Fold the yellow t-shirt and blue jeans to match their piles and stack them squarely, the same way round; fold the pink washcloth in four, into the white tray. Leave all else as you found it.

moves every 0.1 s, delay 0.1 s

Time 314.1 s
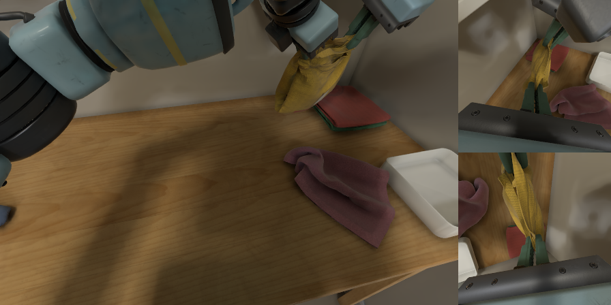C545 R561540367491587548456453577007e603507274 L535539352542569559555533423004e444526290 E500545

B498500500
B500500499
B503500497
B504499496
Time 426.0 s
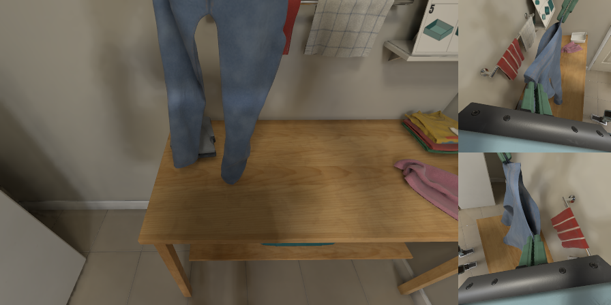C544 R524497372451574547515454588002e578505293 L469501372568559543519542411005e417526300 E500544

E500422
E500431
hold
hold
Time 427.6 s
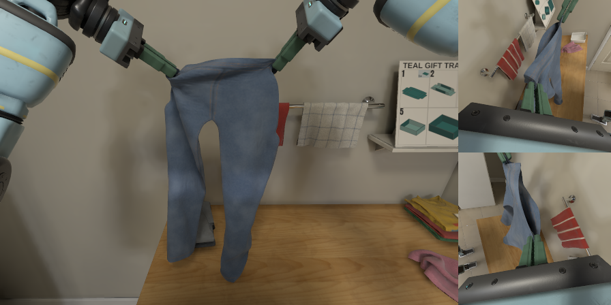C524 R523506370451574547514454588002e578514291 L469509370568559543519542411005e417534297 E500524

hold
hold
hold
hold
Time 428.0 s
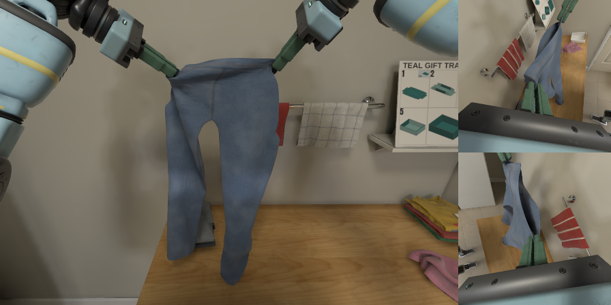C524 R523506370451574547514454588002e578514291 L469509370568559543519542411005e417534297 E500524

hold
hold
hold
hold
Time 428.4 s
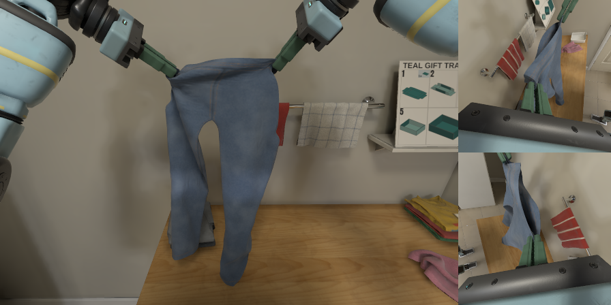C524 R523506370451574547514454588002e578514291 L469509370568559543519542411005e417534297 E500524

hold
hold
hold
hold
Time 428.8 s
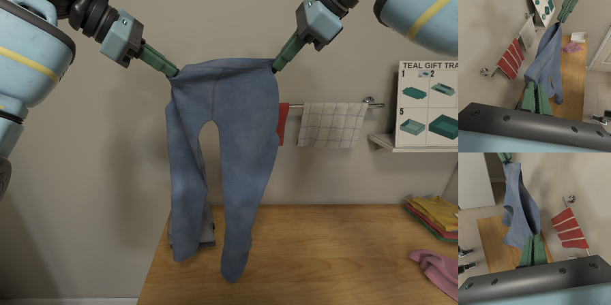C524 R523506370451574547514454588002e578514291 L469509370568559543519542411005e417534297 E500524

hold
hold
hold
hold
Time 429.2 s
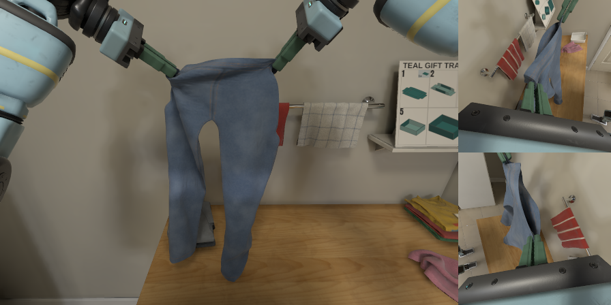C524 R523506370451574547514454588002e578514291 L469509370568559543519542411005e417534297 E500524

hold
hold
hold
hold
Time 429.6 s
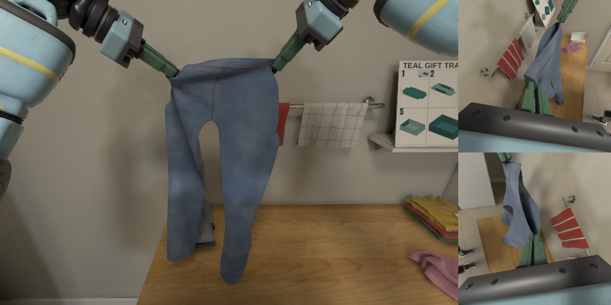C524 R523506370451574547514454588002e578514291 L469509370568559543519542411005e417534297 E500524

hold
hold
hold
hold
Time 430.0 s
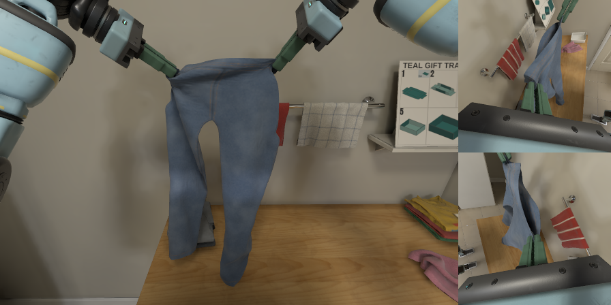C524 R523506370451574547514454588002e578514291 L469509370568559543519542411005e417534297 E500524

hold
hold
hold
hold
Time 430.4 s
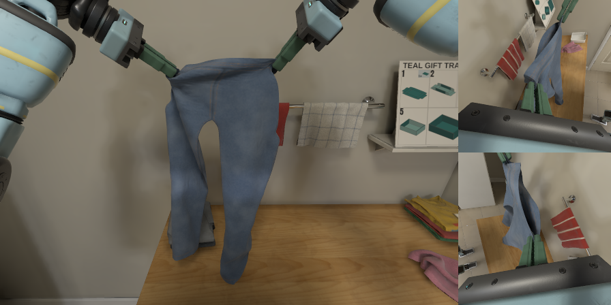C524 R523506370451574547514454588002e578514291 L469509370568559543519542411005e417534297 E500524

hold
hold
hold
hold
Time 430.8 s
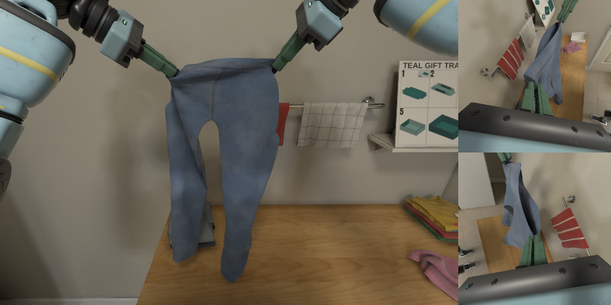C524 R523506370451574547514454588002e578514291 L469509370568559543519542411005e417534297 E500524

hold
hold
hold
hold
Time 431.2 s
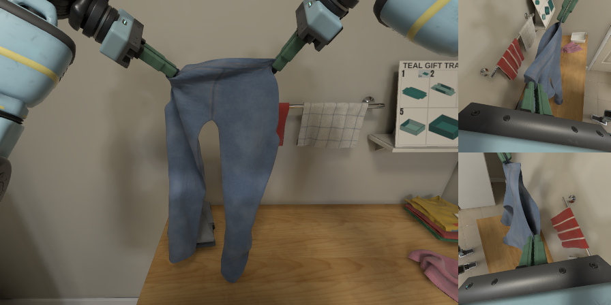C524 R523506370451574547514454588002e578514291 L469509370568559543519542411005e417534297 E500524

hold
hold
hold
hold
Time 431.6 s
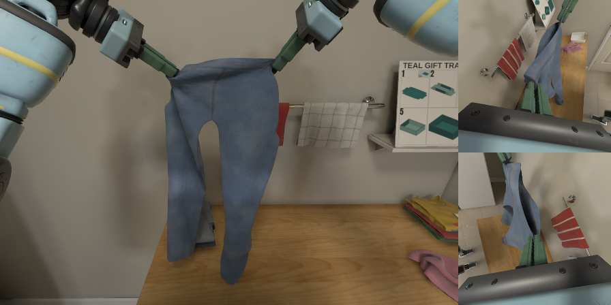C524 R523506370451574547514454588002e578514291 L469509370568559543519542411005e417534297 E500524

hold
hold
hold
hold
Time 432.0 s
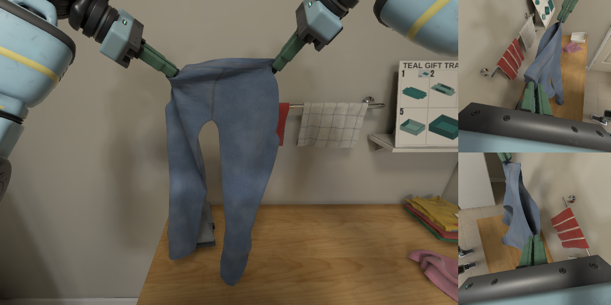C524 R523506370451574547514454588002e578514291 L469509370568559543519542411005e417534297 E500524

hold
hold
hold
hold
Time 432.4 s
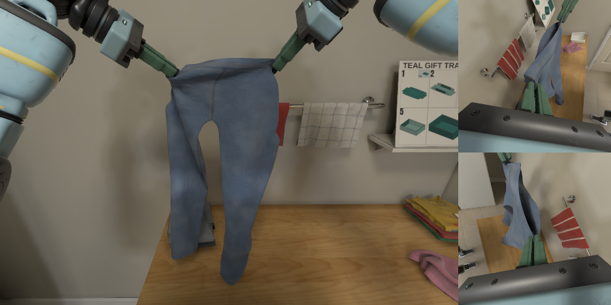C524 R523506370451574547514454588002e578514291 L469509370568559543519542411005e417534297 E500524

hold
hold
hold
hold
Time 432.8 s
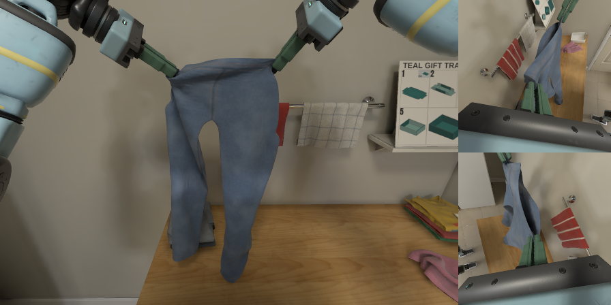C524 R523506370451574547514454588002e578514291 L469509370568559543519542411005e417534297 E500524

hold
hold
hold
hold
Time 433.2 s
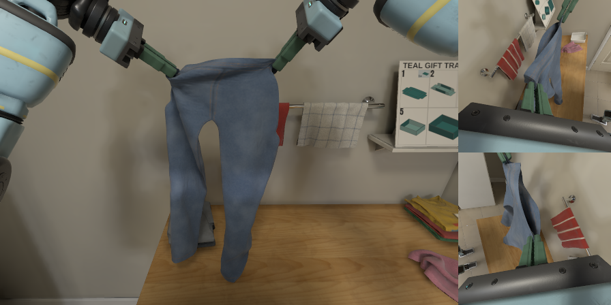C524 R523506370451574547514454588002e578514291 L469509370568559543519542411005e417534297 E500524

hold
hold
hold
hold
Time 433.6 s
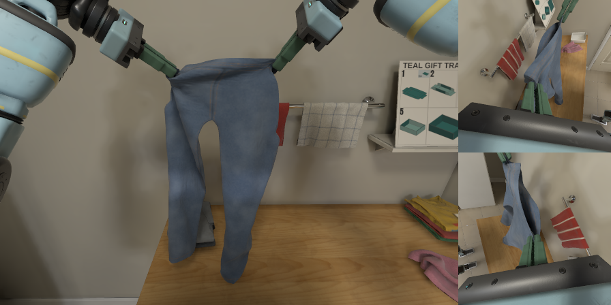C524 R523506370451574547514454588002e578514291 L469509370568559543519542411005e417534297 E500524

hold
hold
hold
hold
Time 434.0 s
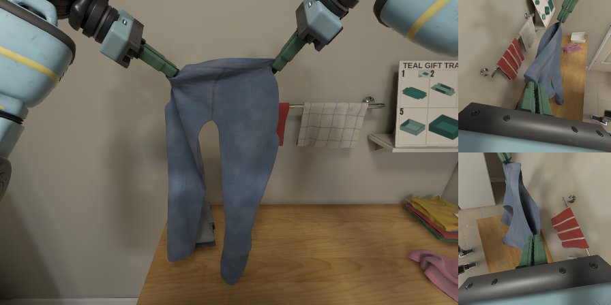C524 R523506370451574547514454588002e578514291 L469509370568559543519542411005e417534297 E500524

hold
hold
hold
hold
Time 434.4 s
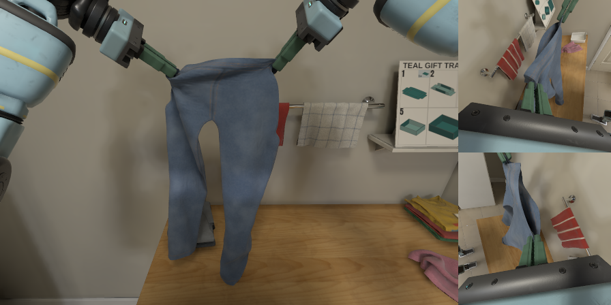C524 R523506370451574547514454588002e578514291 L469509370568559543519542411005e417534297 E500524

hold
hold
hold
hold
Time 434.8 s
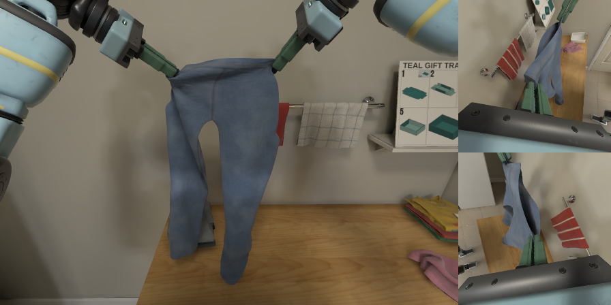C524 R523506370451574547514454588002e578514291 L469509370568559543519542411005e417534297 E500524

hold
hold
hold
hold
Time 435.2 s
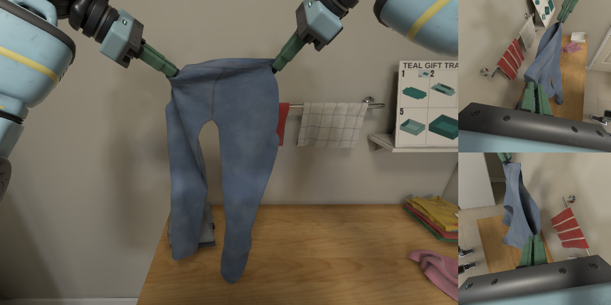C524 R523506370451574547514454588002e578514291 L469509370568559543519542411005e417534297 E500524

hold
hold
hold
hold
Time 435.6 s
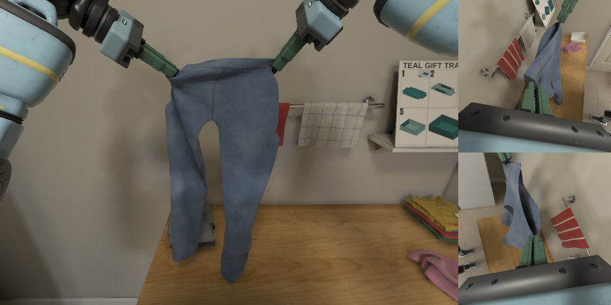C524 R523506370451574547514454588002e578514291 L469509370568559543519542411005e417534297 E500524

hold
hold
hold
hold
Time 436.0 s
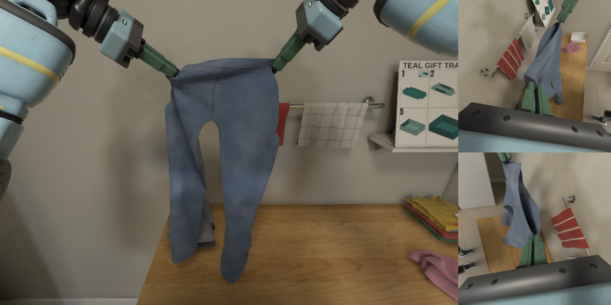C524 R523506370451574547514454588002e578514291 L469509370568559543519542411005e417534297 E500524

hold
hold
hold
hold
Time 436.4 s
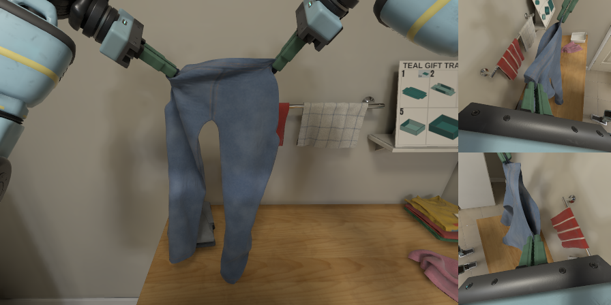C524 R523506370451574547514454588002e578514291 L469509370568559543519542411005e417534297 E500524

hold
hold
hold
hold
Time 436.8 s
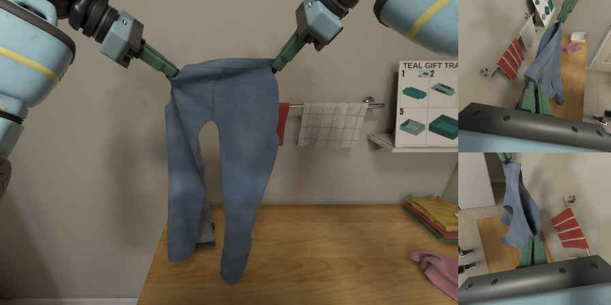C524 R523506370451574547514454588002e578514291 L469509370568559543519542411005e417534297 E500524

hold
hold
hold
hold
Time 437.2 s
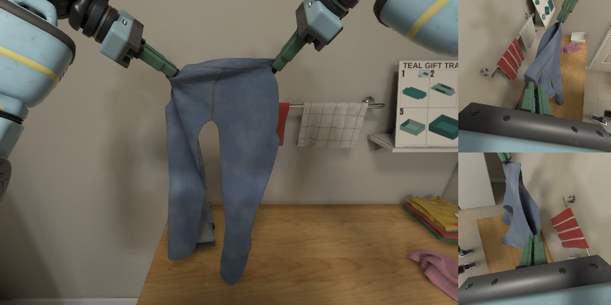C524 R523506370451574547514454588002e578514291 L469509370568559543519542411005e417534297 E500524

hold
hold
hold
hold
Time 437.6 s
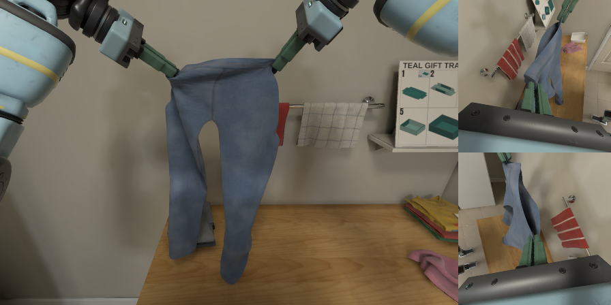C524 R523506370451574547514454588002e578514291 L469509370568559543519542411005e417534297 E500524

hold
hold
hold
hold
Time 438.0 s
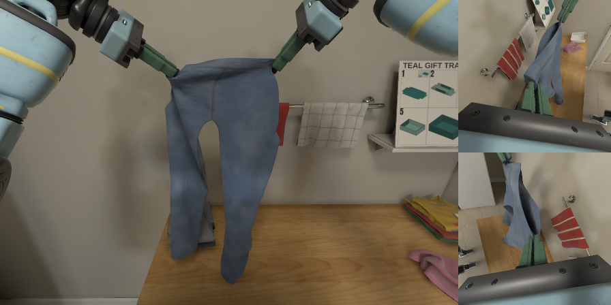C524 R523506370451574547514454588002e578514291 L469509370568559543519542411005e417534297 E500524

hold
hold
hold
hold
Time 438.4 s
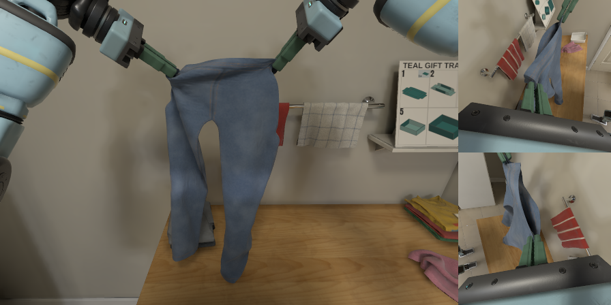C524 R523506370451574547514454588002e578514291 L469509370568559543519542411005e417534297 E500524

hold
hold
hold
hold
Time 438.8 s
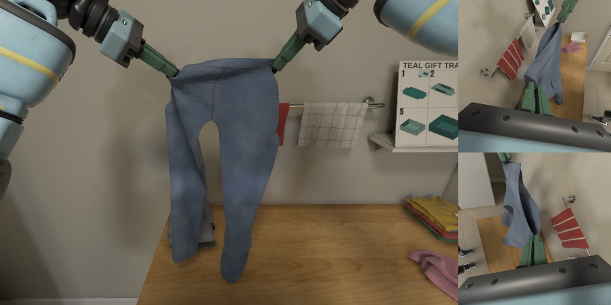C524 R523506370451574547514454588002e578514291 L469509370568559543519542411005e417534297 E500524

hold
hold
hold
hold
hold
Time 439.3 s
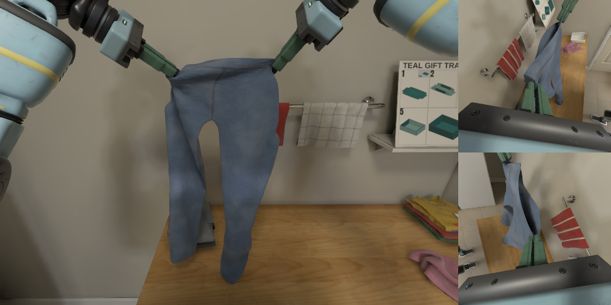C524 R523506370451574547514454588002e578514291 L469509370568559543519542411005e417534297 E500524

hold
hold
R501499501501499500500 L498501496498498501500
R500498502502497499500 L497501492497496501500
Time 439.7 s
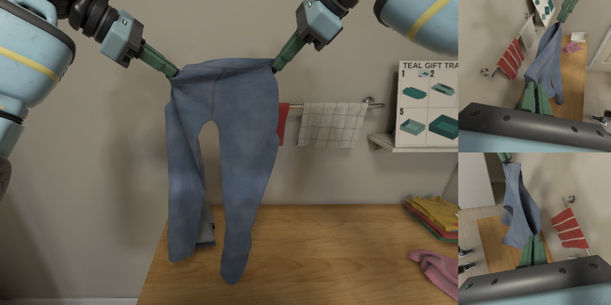C524 R523506370451574547514454588002e578514291 L469509369568560543520541411005e417534297 E500524

R499496503503495498500 L497501490497495500500
R497495503504495498500 L497500490497495500500
R497494504505495497500 L498500489496494500500
R497493504505495497500 L499500488495493500500
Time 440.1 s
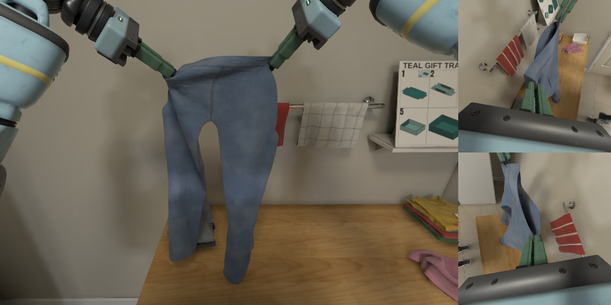C524 R522505371449573546505449586002e576513291 L468509365565561545526537411005e415536297 E500524

R496493503505494497500 L499501486496493499500
R495493503506493497500 L500501485496492499500
R494493504506493497500 L500500485495492499500
R494493504506493497500 L500500485495492499500
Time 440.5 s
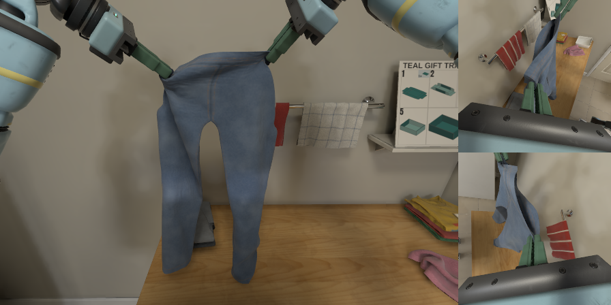C524 R520502372448572546494443582002e571511291 L468509359561562549537531413005e412539296 E500524

R493494503507493497500 L501500485495491499500
R493494503507492497500 L501500484495491498500
R493495503507492496500 L502500483495491498500
R491497503507492496500 L501500484495491498500e493500498
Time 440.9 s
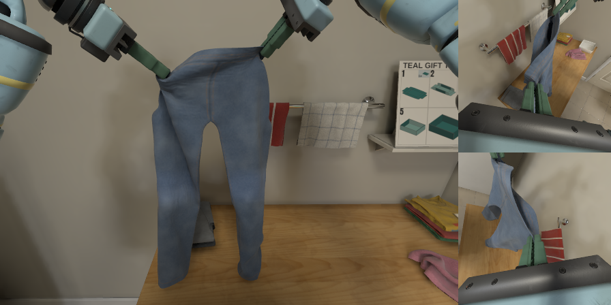C524 R516499373446570547481436574002e565509290 L469509352557564552550524417005e410540296 E500524

R491499503508491496500 L501499484496490497500e489496496
R491500502508491496500 L502499483496490497500e488494494
R491498501508491496500 L503498482496490497500e491494495
R490500502508491496500 L503499483496490497500e492493495
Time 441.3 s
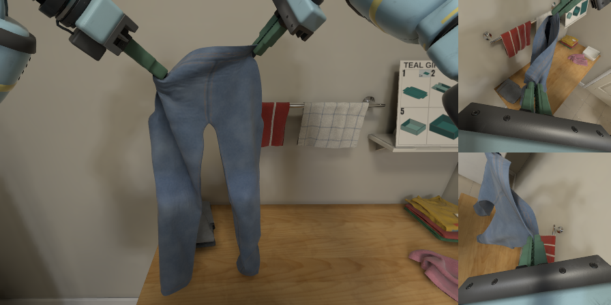C524 R512498374444568547468429563002e561509289 L470508345551565556563517424005e406539294 E500524

R489501502508491496500 L503501484496490497500e491492494
R488498501508491496500 L503499483496490496500e493491494
R488500500508491496500 L504500484496490496500e494491495
R488500500508491497500 L505500485497490496500e493489494
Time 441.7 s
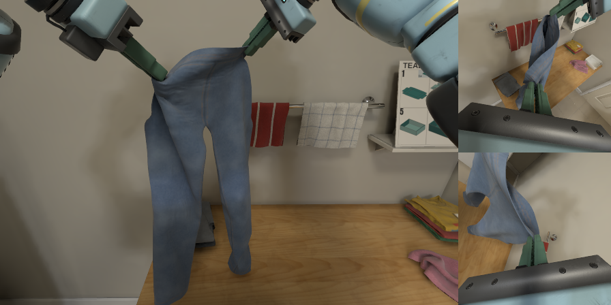C524 R507499375441566547455425549002e558509290 L471509338546565560575509434005e402535292 E500524

R488499500508491496500 L506499485497490496500e496489495
R487498499509491496500 L505498485497490496500e497489495
R487500499509492496500 L505500486497490496500e495487493
R488500499508492496500 L506500487497490496500
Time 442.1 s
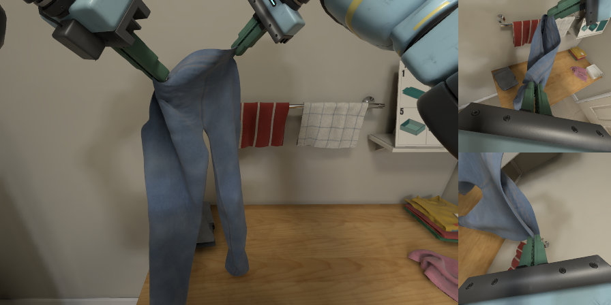C524 R502499374439563547445423532002e556509290 L473509332540565564584501446005e401531290 E500524

R487499498508492496500 L506499487498490496500
R487500498508492497500 L506500488498490495500e500490496
R488500498508492497500 L506499489498491495500e497486493
R488499497508493497500 L506499489498491496500e499487494
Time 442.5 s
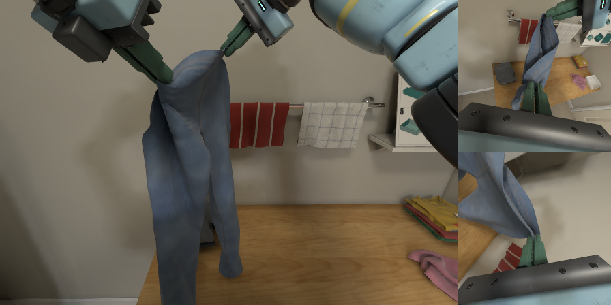C524 R496499374437561547438423516002e555511291 L476509327534565568592494460005e400526288 E500524

R487499496508493497500 L506500490499492496500e501487494
R488499496508493497500 L507499490499492496500e500486493
R488500497507494497500 L506500492499492495500e503488495
R489500497507494497500 L505500493499492496500e504492498
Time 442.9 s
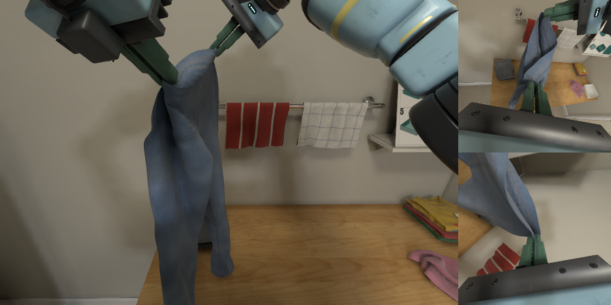C524 R491499372435559548433426500002e556512292 L479509322529564571595487472005e400519285 E500524

R489498496507494497500 L505498493500493496500e504491497
R490501496506495497500 L505500493499493496500e504490496
R490499495506495497500 L505499493500494496500e502489494
R492500496505495498500 L504500495500495497500e503490495
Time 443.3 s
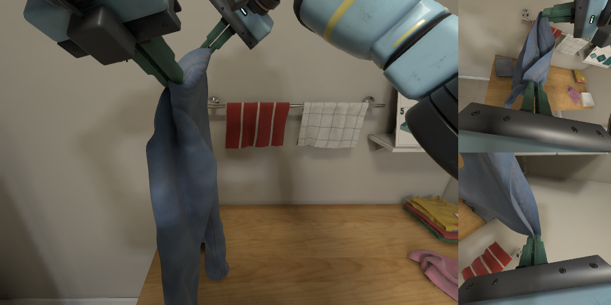C524 R486498370433557548430430487002e556513292 L481508320525563574597481483005e402516283 E500524

R492500497505496498500 L504500496500495497500e503493497
R494501498504497498500 L504500497499495497500
R496498498 L502498497
R499500499
